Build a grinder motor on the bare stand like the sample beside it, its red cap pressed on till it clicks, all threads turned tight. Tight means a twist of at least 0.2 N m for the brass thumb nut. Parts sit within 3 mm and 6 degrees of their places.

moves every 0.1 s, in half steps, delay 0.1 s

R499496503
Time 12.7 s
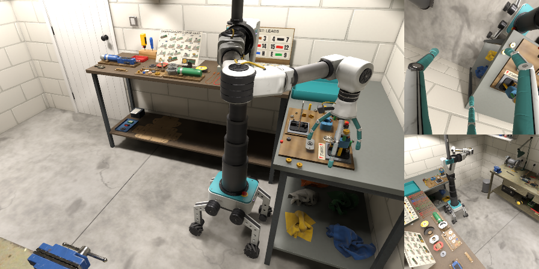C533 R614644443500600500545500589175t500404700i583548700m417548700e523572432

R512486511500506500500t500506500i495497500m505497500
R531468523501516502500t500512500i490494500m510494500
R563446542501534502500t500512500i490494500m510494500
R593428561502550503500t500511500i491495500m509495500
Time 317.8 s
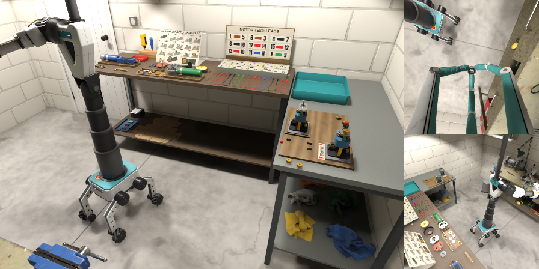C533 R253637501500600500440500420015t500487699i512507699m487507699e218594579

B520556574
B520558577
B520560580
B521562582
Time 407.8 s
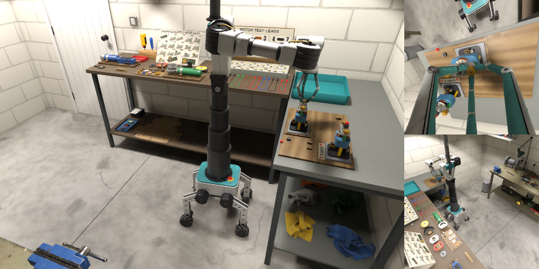C533 R636660577490597477594517529019t500484698i513507698m484508699e601580513

R500498500484634465500e497504495
R500498500484634465500
R500500500483634466500
R500500500484636468500t500508498m514491494
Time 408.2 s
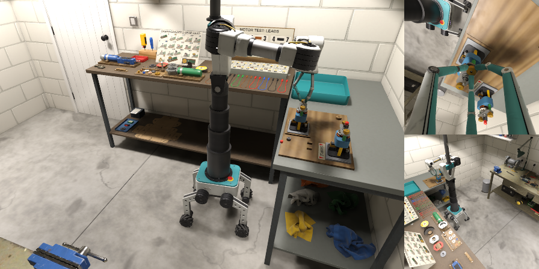C533 R636660577491597477583495444019t500485698i513508698m484508700e600581513

R499500498484636468500e498506497
R497500499486628468500
R497498499489592476500
Ri488497497m515490494
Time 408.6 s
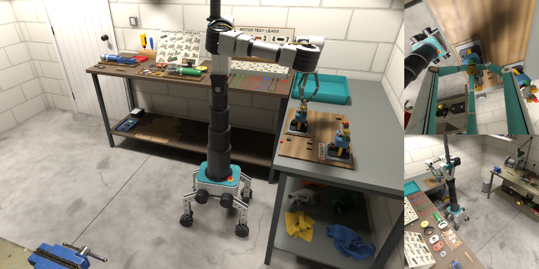C533 R637660577490597477518479404019t500485698i513508698m484509700e600582513

hold
hold
hold
R497496499503456512500t500505499i491498497m511492496
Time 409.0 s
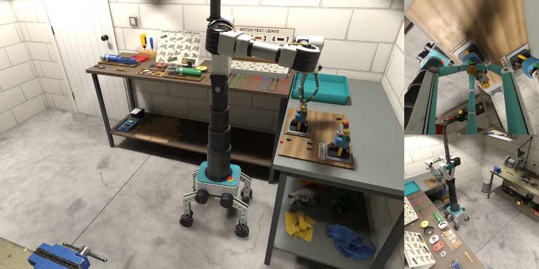C533 R637660577491597477504477403019t500485698i513508699m485509700e600582513

R497492499508410523500t500502500i497499499m504497499
R497492499512376530500t500499500i501500500m500501500
R497494499515364533500i501501500m499502500e500490500
R498496501515362533500t500499499i502501500m499502500
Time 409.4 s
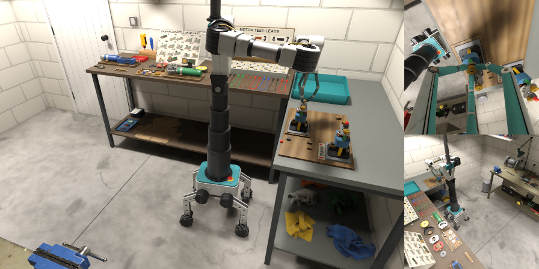C533 R637659577490597477552485416022t500482699i515508699m484509700e600581513

R498498501515362533500i502501500m498501500
R498498504515362533500
R498498504515364533500e502488499
R499496503515364533500
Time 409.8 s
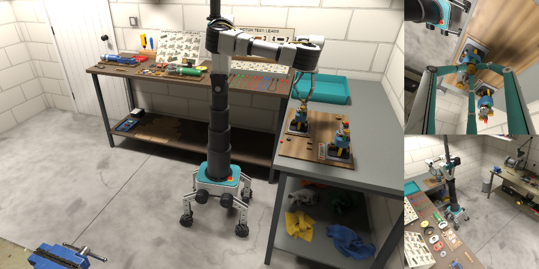C533 R636659577490597477598505480026t500481698i517510699m482511700e600580513

R499498503515364533500
R499498503515362533500
R498498504515362533500
R498498504515364533500e501492502
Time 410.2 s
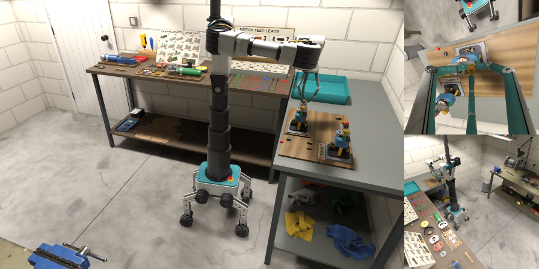C533 R636659577490597477579522557026t500482698i517510699m482511700e600579513

R498498504515364533500t500499501i501501500
R499498503514364532500t500498501
R499500503514362532500t500498501i502501500
R499498503515362533500t500498501
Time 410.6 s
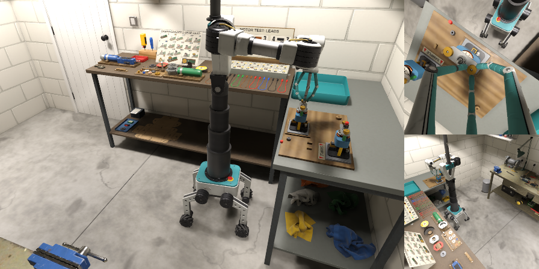C533 R636659577490597477510524597028t500480699i518511699m482511700e601578513

R498498504515364533500e502494503
R498498504515364533500
R498498504515364533500
R497498502515362533500
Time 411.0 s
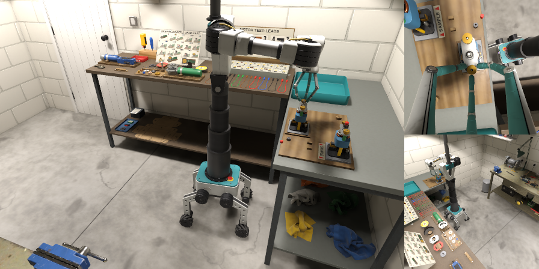C533 R636659577489597476433511574030t500479699i519511699m482511700e601577514

R498496501514364532500
R498498501514364532500e500494500
R499498503515364533500
R499498503515362533500
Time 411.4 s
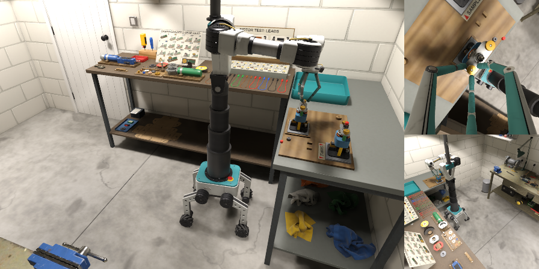C533 R636659577490597476401490503030t500479699i519511699m482511700e601576514

R498498504515362533500
R497502502515364533500
R497504502514372532500e500498500
R498504501510408522500
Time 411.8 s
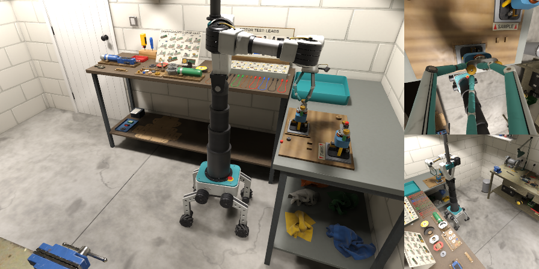C533 R636659577490597476425477438030t500479699i519511699m482511700e601576514

R499502503
hold
hold
R499498503500500500500
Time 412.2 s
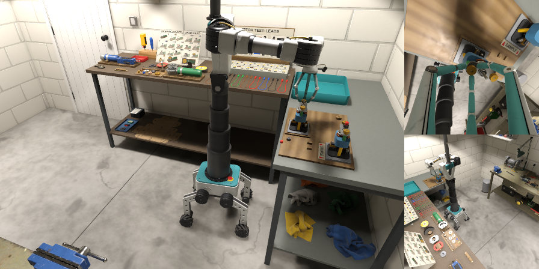C533 R636660577490597476459474413030t500479699i519511699m482511700e601576514

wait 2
Rt500505500i496498500m505497499
R498498504499504498500
R498498504499508498500t500505500m505497500
R498498501497520495500t500499500i496498500m499500500
